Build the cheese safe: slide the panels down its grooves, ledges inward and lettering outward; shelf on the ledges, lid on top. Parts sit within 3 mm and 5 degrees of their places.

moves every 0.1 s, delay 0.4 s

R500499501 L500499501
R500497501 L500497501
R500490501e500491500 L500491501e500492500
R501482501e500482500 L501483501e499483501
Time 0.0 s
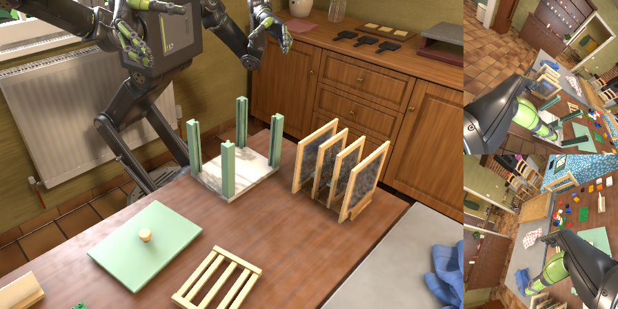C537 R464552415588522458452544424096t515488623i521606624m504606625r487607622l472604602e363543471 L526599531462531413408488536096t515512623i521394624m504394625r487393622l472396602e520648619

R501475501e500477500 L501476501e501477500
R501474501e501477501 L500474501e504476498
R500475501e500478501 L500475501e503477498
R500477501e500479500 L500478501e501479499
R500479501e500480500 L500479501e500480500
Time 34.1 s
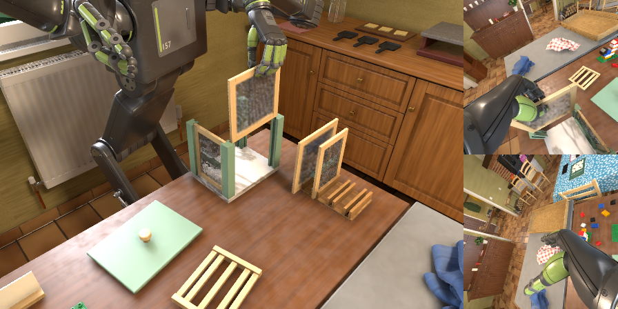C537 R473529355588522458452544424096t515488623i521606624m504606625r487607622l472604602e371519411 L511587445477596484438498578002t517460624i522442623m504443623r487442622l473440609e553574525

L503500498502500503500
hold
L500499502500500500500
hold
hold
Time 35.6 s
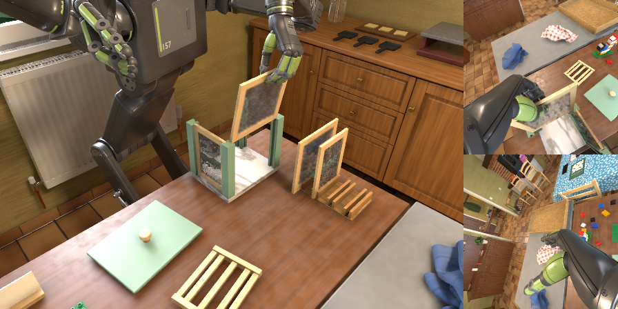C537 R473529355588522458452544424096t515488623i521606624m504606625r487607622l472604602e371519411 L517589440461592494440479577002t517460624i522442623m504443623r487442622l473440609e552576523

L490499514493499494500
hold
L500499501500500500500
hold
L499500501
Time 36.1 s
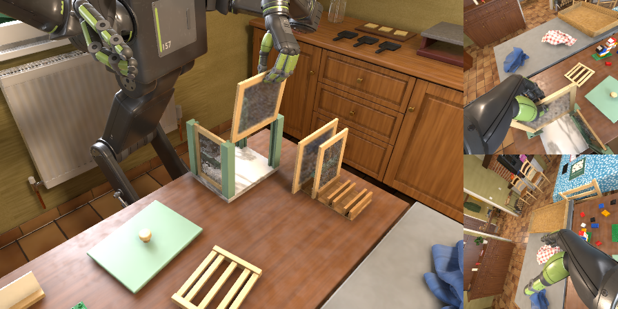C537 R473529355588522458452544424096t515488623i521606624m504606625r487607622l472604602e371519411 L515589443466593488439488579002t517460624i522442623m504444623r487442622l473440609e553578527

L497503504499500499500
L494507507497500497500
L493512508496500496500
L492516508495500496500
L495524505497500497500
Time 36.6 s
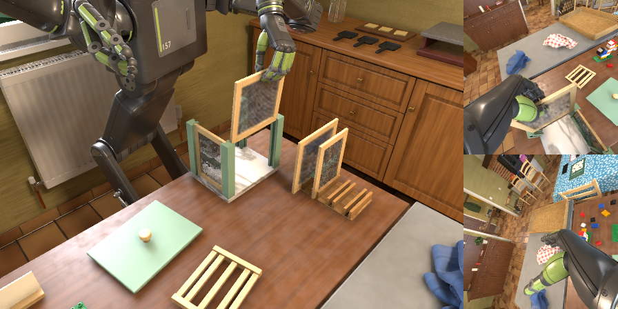C537 R473529355588522458452544424096t515488623i521606624m504606625r487607622l472604602e371519411 L514589444467593486439491579002t517460624i522442623m504444623r487442622l473440609e553578528

L498532503
L500537501
L500539501e496521513
L500539502e495520513
L500538502e494521513
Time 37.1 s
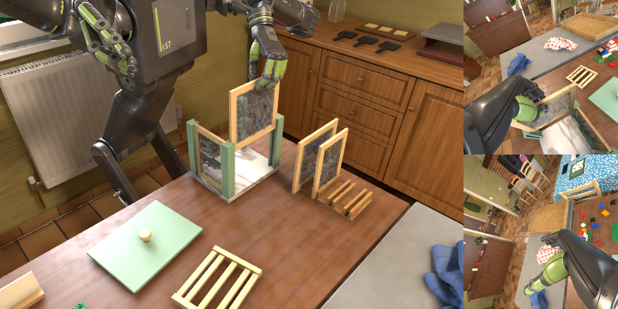C537 R473529355588522458452544424096t515488623i521606624m504606625r487607622l472604602e371519411 L511598447473594480439499579002t517460624i522442623m504444623r487442622l473440609e553585532

L500535501e493519511
L500531501e493516509
L500524501e495513507
L500518501e496509505
L500511501
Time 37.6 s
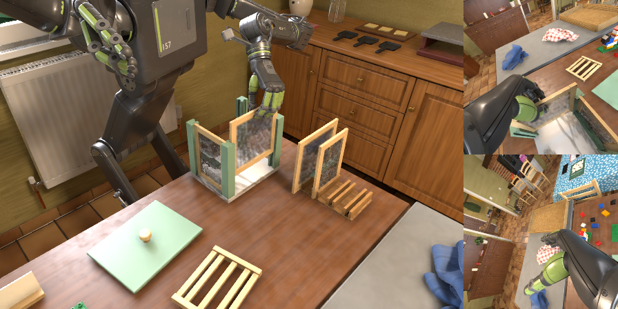C537 R473529355588522458452544424096t515488623i521606624m504606625r487607622l472604602e371519411 L511619447473594480439499579002t517460624i522442623m504444623r487442622l473440609e550596539

L500506501
hold
hold
Lt501483494i499509497m500506498
Lt500494498i500503499m500502499
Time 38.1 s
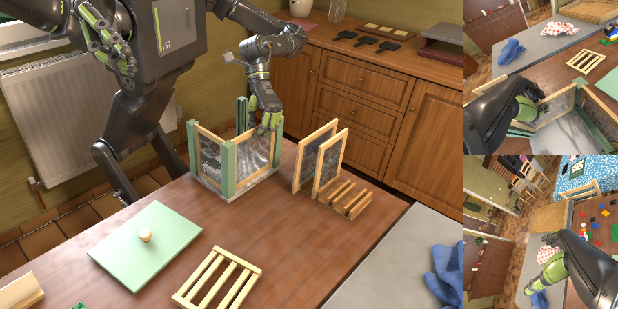C537 R473529355588522458452544424096t515488623i521606624m504606625r487607622l472604602e371519411 L511632447473594480439499579002t517460624i522442623m504444623r487442622l473440609e547602542

Lt500501500i500499500m500499500r500499500l500499500
L500498501t500503500i500497500m500497500r500496500l500496500
L500492502t500504500i500495500m500495500r500494500l500494500
L499484502t499512499i500489501m500491501r500492500l500492500
L499477501t498510499i499492501m500494501
L499474501t498507499i499497501m500496501
L499478501t499502500i499502501m500499501
L499486502i499502501
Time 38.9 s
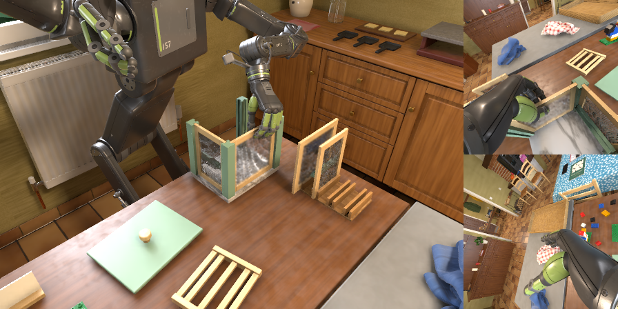C537 R473529355588522458452544424096t515488623i521606624m504606625r487607622l472604602e371519410 L511631447473594480439499579008t517464625i523440623m504441623r487439622l473437609e547602542

L500492502
hold
hold
hold
hold
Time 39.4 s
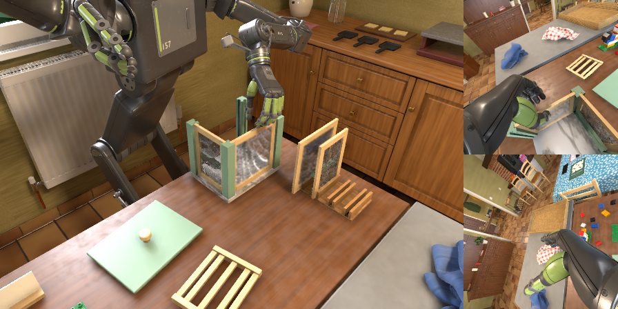C537 R473529355588522458452544424096t515488623i521606624m504606625r487607622l472604602e371519410 L511621447473594480439499579024t516473624i522434625m504434625r487433622l472431609e549598539

L506498504500500499500
L513497507499499498500
L523495512499498496500
L531493516500498495500
L538492520500498493500e507485531
L542491522499497492500
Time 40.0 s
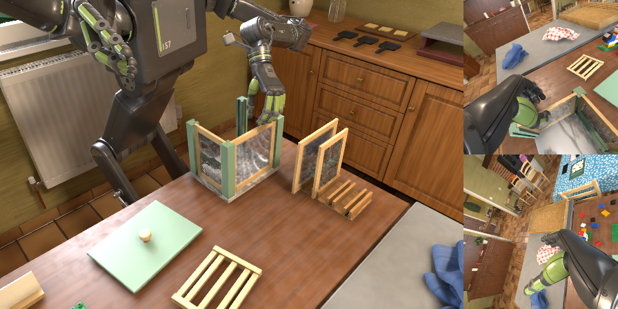C537 R473529355588522458452544424096t515488623i521606624m504606625r487607622l472604602e371519411 L513620448474594480439500579024t516473624i521434625m504434625r487433622l472431609e550597540

L544491522499497492500
L545490522499497493500
L545491522500497493500
L545491522500497492500
L544491522499497492500
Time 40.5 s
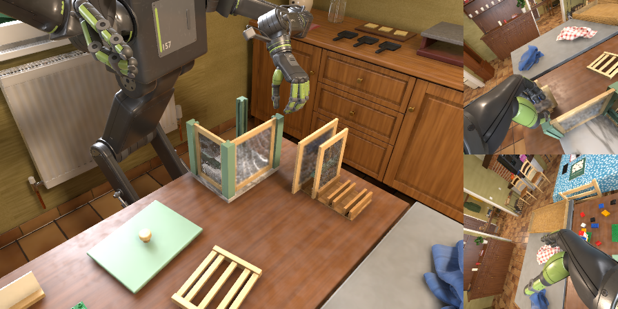C537 R473529355588522458452544424096t515488623i521606624m504606625r487607622l472604602e371520411 L533616457486596478436508576024t516473624i521434625m504434625r487433622l472431609e552591554

L544491522499497492500e495487527
L544492522499497493500
L545491522499497493500
L545491522500496492500
L543492521500496492500
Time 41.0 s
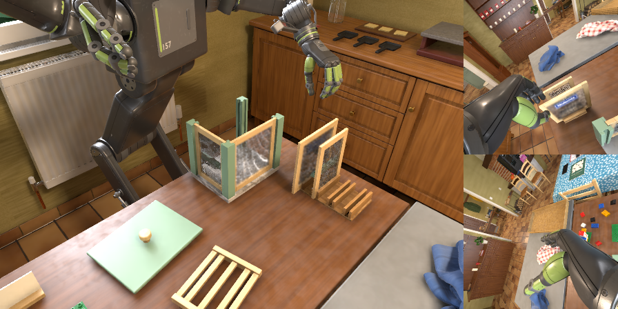C537 R473529355588522458452544424096t515488623i521606624m504606625r487607622l472604602e371520411 L558612468501597476433518572024t516473624i521434625m504434625r487433622l472431609e551585571

L539492519499497493500
L535493518499498494500
L529494515500498495500
L523495512500498495500
L516496508
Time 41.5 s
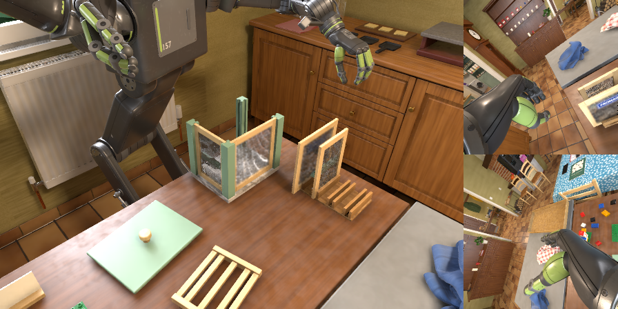C537 R473529355588522458452544424096t515488623i521606624m504606625r487607622l472604602e371520411 L583608479516596476432528568024t516473624i521434625m504434625r487433622l472431609e548580582

L509497506500499498500
L504498503
hold
hold
hold
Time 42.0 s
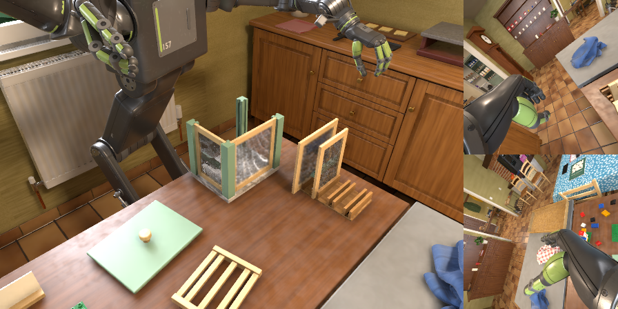C537 R473529355588522458452544424096t515488623i521606624m504606625r487607622l472604602e371520411 L597605485523594476433533566024t516473624i521434625m504434625r487433622l472431609e546579585

hold
hold
L498499500
hold
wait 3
R499501500502500498500
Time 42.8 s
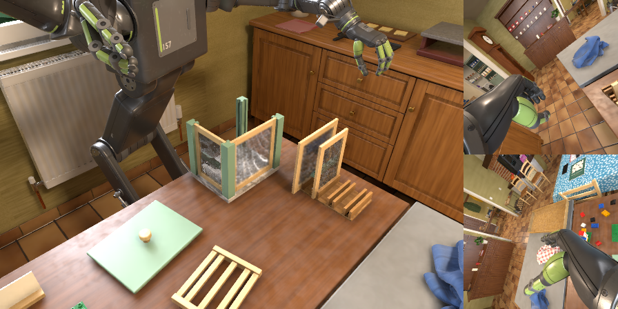C537 R473529355588522458452544424096t515488623i521606624m504606625r487607622l472604602e371520411 L597605485524594476433534566024t516473624i521434625m504434625r487433622l472431609e546579585

R500504500506499495500
R500507500510498491500e495510496
R501509499513498487500e494513495
R503511500517498483500e493518492
R506513501521497479500e493523489
R509513502525496476500e493527487
R512512503529496473500e495531485
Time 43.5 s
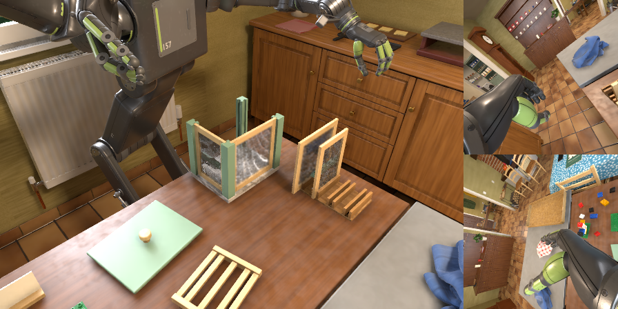C537 R474531355591517461459556428096t515488623i521606624m504606625r487607622l472604602e370522409 L597605485524594476433534566024t516473624i521434625m504434625r487433622l472431609e546579585

R516509505533495470500e497535484
R519505507536495467500e502539482
R522501507540495465500e506541481
R525498507543494464500
R527494507546493464500
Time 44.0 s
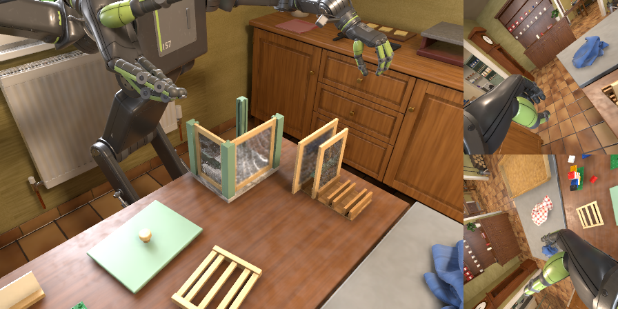C537 R479537356595491470497593463096t515488623i521606624m504606625r487607622l472604602e366535403 L597605485524594476433534566024t516473624i521434625m504434625r487433622l472431609e546579585

R530491506550492464500
R532490504552491466500e531542479
R536491504554490469500e539537480
R542493505556489472500e545531482
R547496509557488476500
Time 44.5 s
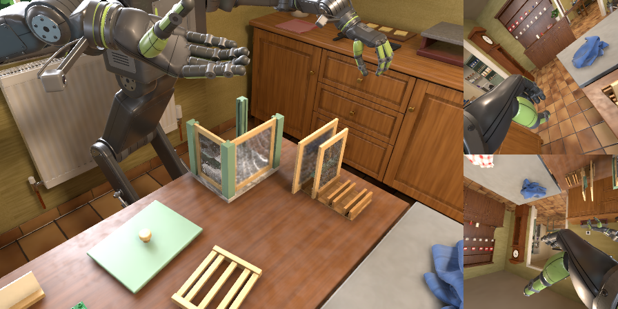C537 R492536358580459457558571540096t515488623i521606624m504606625r487607622l472604602e371557393 L597605485524594476433534566024t516473624i521434625m504434625r487433622l472431609e546579585

R552499513557487481500
R558504520556486485500
R562509529554486491500
R564516538553486497500
R564527546554488503500
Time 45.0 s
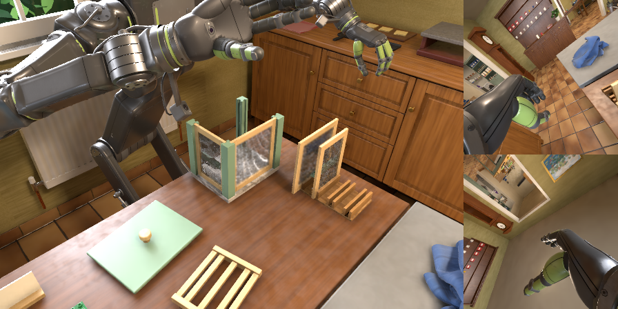C537 R514534359573479435557466575096t515488623i521606624m504606625r487607622l472604602e392575383 L597605485524594476433534566024t516473624i521434625m504434625r487433622l472431609e546579585

R562540554554490509500e559496507
R555548560551493514500e557491511
R545550563546496517500e553487514
R533551565540499520500e548484516
R522550562533503522500e544481518
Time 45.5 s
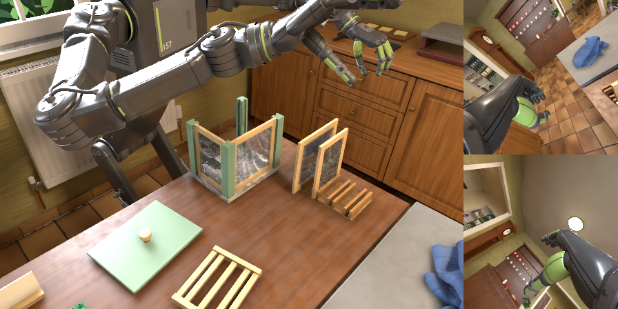C537 R550546379586533460541410514096t515488623i521606624m504606625r487607622l472604602e425579380 L597605485524594476433534566024t516473624i521434625m504434625r487433622l472431609e546579586

R512546558527505522500e539481519
R504542552521507521500e534482520 Le501497499
R497538544516508520500e530483519
R493533536512508519500e526484519 Le501499498
R490528528508508517500e522487518
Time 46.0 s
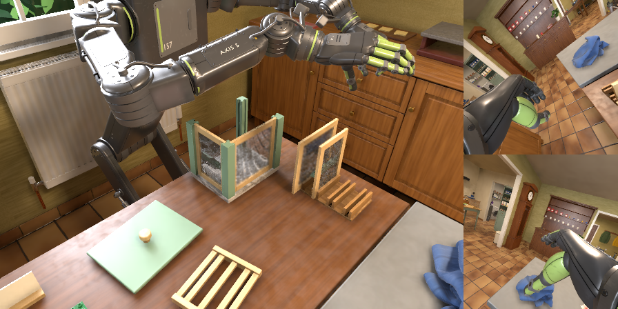C537 R570576414567575505567443454096t515488623i521606624m504606625r487607622l472604602e452572388 L598605485524594476433534566024t516473624i521434625m504434625r487433622l472431609e546579586

R489521522505508513500e518488516
R490516517503507510500e515490514
R491512512502505508500e510494510
R493506507501503505500e508495508
R495504502500501503500
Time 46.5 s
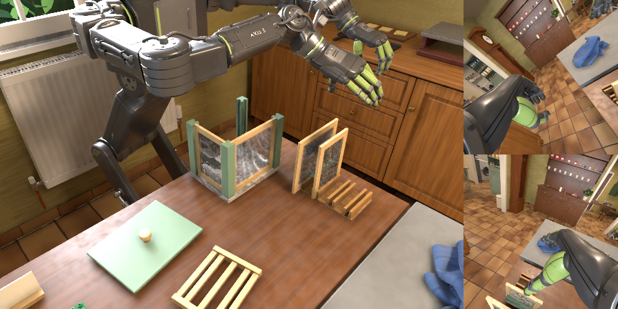C537 R568595436540590517572481433096t515488623i521606624m504606625r487607622l472604602e467563398 L598605485524594476433534566024t516473624i521434625m504434625r487433622l472431609e546578586

hold
hold
hold
hold
hold
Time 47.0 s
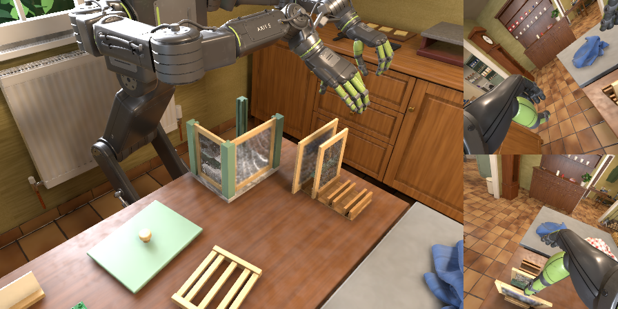C537 R564601440531594517568491427096t515488623i521606624m504606625r487607622l472604602e472559402 L597605485524594476433534566024t516473624i521434625m504434625r487433622l472431609e546578586

R498498500
R497497500
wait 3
R499507500t500510501i500490501m500489500r500489500l500492504
R498516500t500512501i500488501m500488500r500488500l500491505
R498527500t500513501i500486501m500488500r500488500
R498534499t500512500i500489500m500488500r500488500l501493503e500518500
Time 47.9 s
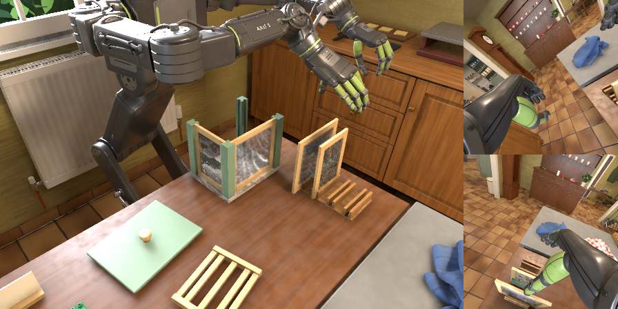C537 R564600440531594517568491428096t515488623i521606624m504606625r487607622l472604602e471559402 L597605485524594476433534566024t516473624i521434625m504434625r487433622l472431609e546578586

R498535499t500513500i500488500m500488500r500488500l501491503e502517502
R498529499t500512500i500490500m500488500r500488500l501490502
R498520500t500512500i500489500m500488500r500488500l500486501
R498512500t500510500i500488500m500488500r500488500l500488500
R498505500t500509500i500488500m500488500r500488500l500489500
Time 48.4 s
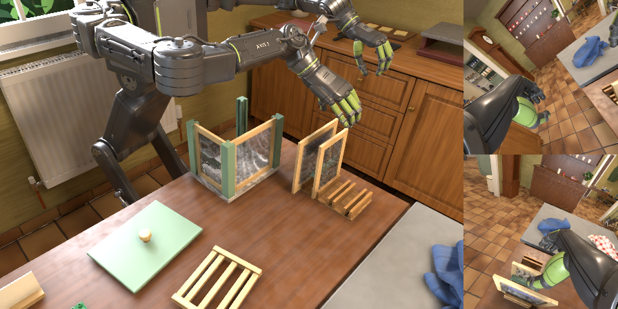C537 R564614440531594517568491428070t515504624i521588626m504590625r488590622l472594608e472565402 L598605485524594476433534566024t516473624i521434625m504434625r487433622l472431609e546578586

R498501500t500509500i500494500m500493500r500495500l500490500
Rt500508500i500494500m500495500r500495500l500496500
Rt500503500m500496500r500496500l500496500
Ri500498500m500499500
Rt501507498i500495499m500497499
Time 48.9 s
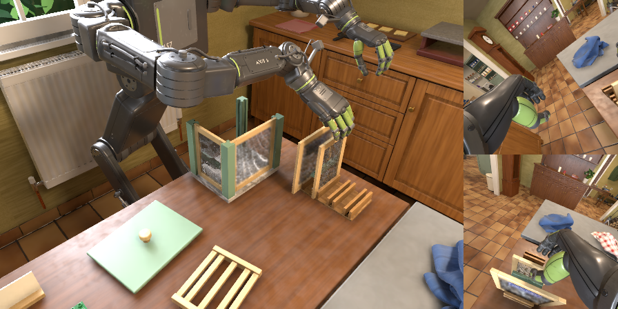C537 R564622440531594517568491428035t515521625i521570626m504571625r488571622l473575609e472571402 L597605485524594476433534566024t516473624i521434625m504434625r487433622l472431609e546578586

Rt500502500i500500499m500499500
R499500499
R498504499i500502500
R498509499
R498513498
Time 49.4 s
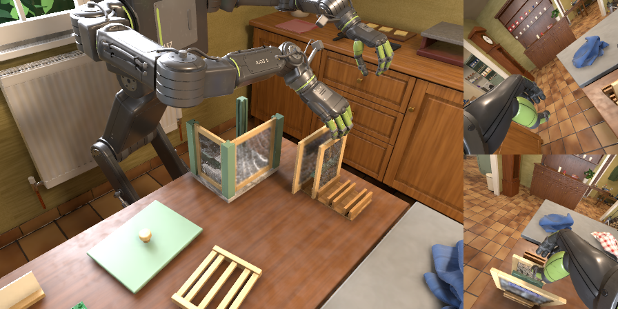C537 R564622440531594517568491428022t515528624i521565625m504567625r488567622l473569609e472571402 L597605485524594476433534566024t516473624i521434625m504434625r487433622l472431609e546578586

R498516499499501499500
R498516499e501508503
R498514500500500500500e502504503
R498510499e501505502
R498506500
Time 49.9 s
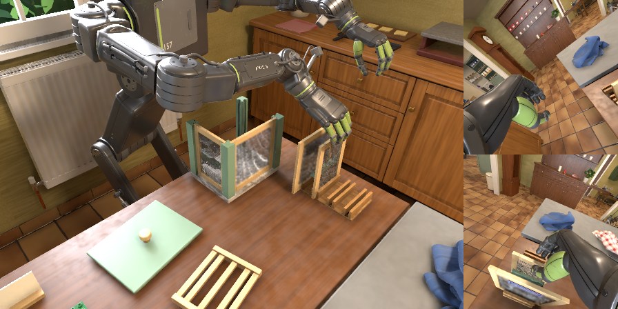C537 R564627440531594517568490428024t515527625i521566625m504566625r488566622l473569609e471573402 L597605485524594476433534566024t516473624i521434625m504434625r487433622l472431609e546578586

R499501500
hold
hold
Rt500503500i500497501m500497500r500497500l500498500
Rt501515498i500489497m500491497r500494500l499492500
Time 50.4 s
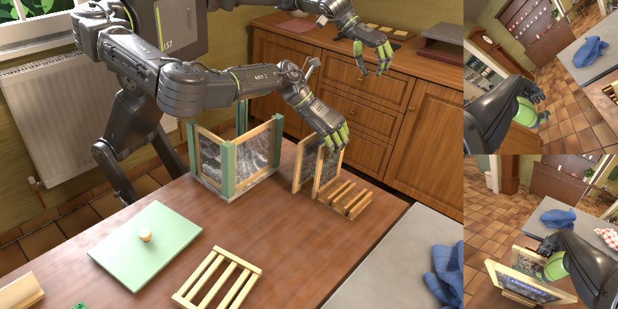C537 R564633440531594516568490427024t515527625i521566625m504566625r488566622l473569609e471577403 L597605485524594476433534566024t516473624i521434625m504434625r487433622l472431609e546578586

Rt502515498i500489496m500491497r500494500
Rt502516497i500489496m500491497r500494500l500493500
Rt502513497i500490497m500492498r500496500
Rt502517496i500491497m500492498
Rt502519494i500490496m500492497
Rt502523491m501491496
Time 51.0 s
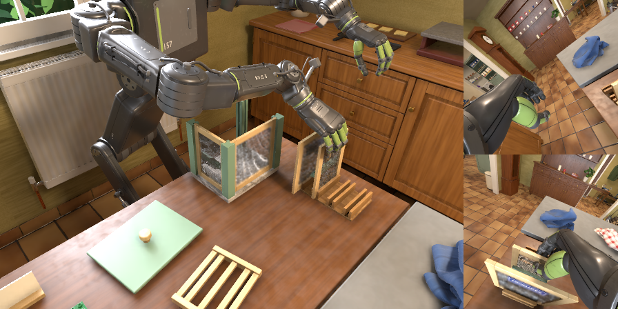C537 R564633440531594516568490427006t516537624i521558623m504559623r488562622l472563610e472577403 L597605485524594476433534566024t516473624i521434625m504434625r487433622l472431609e546578586

Rt501525490m501489494
Rt501526488
hold
hold
R499491499
R499482499
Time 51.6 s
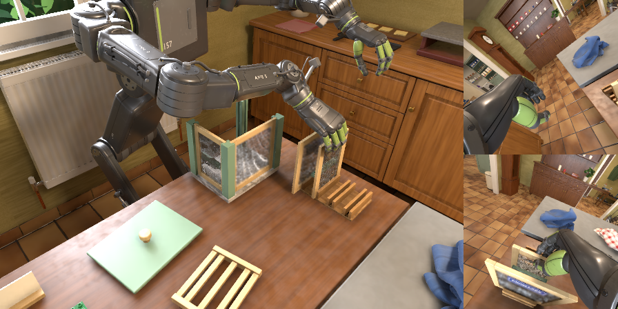C537 R564633440531594516568490427002t516540625i523557623m504557624r488558622l472560610e472577403 L597605485524594476433534566024t516473624i521434625m504434625r487433622l472431609e546578586

R499468500
R498458500e500478497
R498452500e502472499
R498450500e499472499
R499449500e499473500
R500450499e500473502
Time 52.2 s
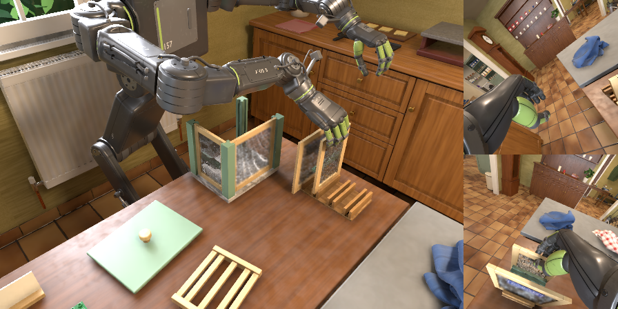C537 R564626440531594517568490427002t516540624i523558624m503557624r488558622l472560610e471574402 L598605485524594476433534566024t516473624i521434625m504434625r487433622l472431609e546578586

R498453500
R499451500
R498461499
R499468499
R499477500
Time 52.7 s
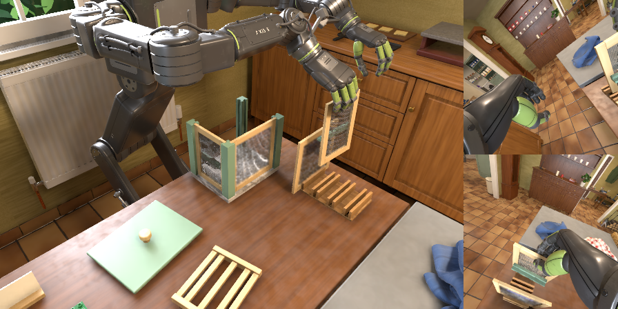C537 R563601440531594516568490427002t517540624i523558624m503557623r488558622l472560610e471559401 L597606485524594476433534566024t516473624i521434625m504434625r487433622l472431609e546579586

R498485500
R498492500
hold
hold
hold
